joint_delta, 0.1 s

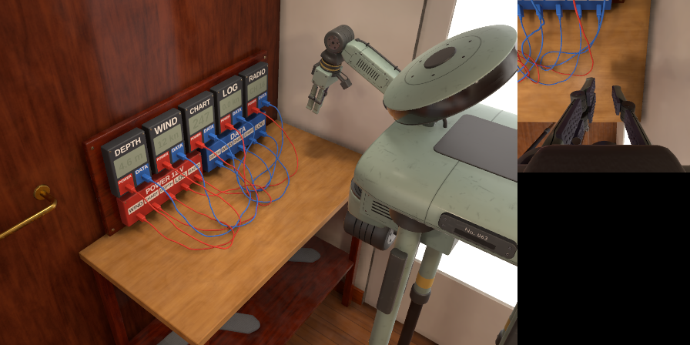R joints 90 102 -65 86 101 -101 1, 640 -379 1043, 24 0 -97, 0 -100 0, 26. Torso joints 619. Base. Camera -95 834 1832, 50 -62 -61, -78 -63 0

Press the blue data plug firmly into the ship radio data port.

done
